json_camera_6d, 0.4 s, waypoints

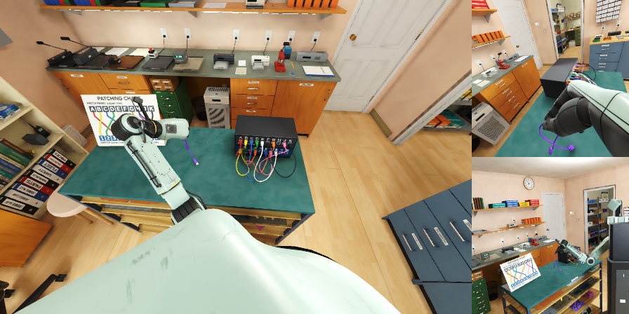R -254 -140 733, -17 -12 98, 98 -2 17, 0, tips 20 49 149, 22 64 151, 8 54 76, -13 52 68. Base. Head 59 52. Camera 1606, 0 -62 -79
{"arm": {"position": [-0.254, -0.140, 0.733], "rotation": [0.003, -0.993, -0.121, 0.985, -0.018, 0.172], "gripper": 0.000, "thumb": [0.020, 0.049, 0.149], "index": [0.022, 0.064, 0.151], "middle": [0.008, 0.054, 0.076], "ring": [-0.013, 0.052, 0.068]}, "base": [0.000, 0.000, 0.000], "head": [1.030, 0.907]}

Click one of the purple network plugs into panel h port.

{"arm": {"position": [-0.323, -0.155, 0.689], "rotation": [0.096, -0.989, -0.111, 0.981, 0.075, 0.182], "gripper": 0.000, "thumb": [0.021, 0.065, 0.143], "index": [0.025, 0.049, 0.145], "middle": [0.008, 0.053, 0.077], "ring": [-0.013, 0.051, 0.068]}, "base": [0.000, 0.000, 0.000], "head": [1.029, 0.907]}
